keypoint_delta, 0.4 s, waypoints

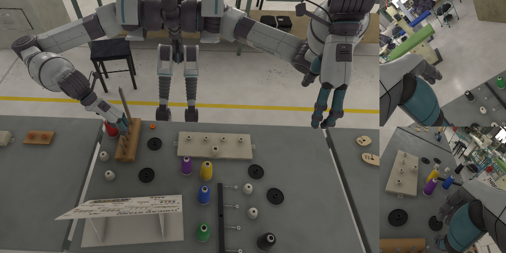R -303 845 598, 1 100 1, 88 0 -48, 30, tips 22 32 153, 34 81 155, 9 83 154. L 329 481 429, 0 100 0, 5 0 100, 119, tips 21 14 152, 30 -130 154, 6 -130 154. Base. Camera 1850, 0 81 58, 100 0 0

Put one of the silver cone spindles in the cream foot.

R485565515500501490499501510t500502500i500501500m500500500 L500500500 B500500500
